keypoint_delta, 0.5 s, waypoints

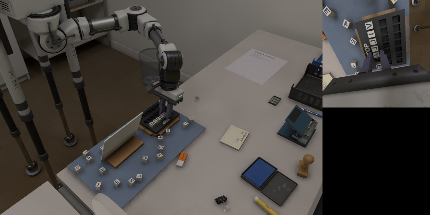R 20 692 766, -9 99 -11, -76 0 65, 21. Camera 1494, 0 65 76, 100 -1 0

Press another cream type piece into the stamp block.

R452464492502502503502501504
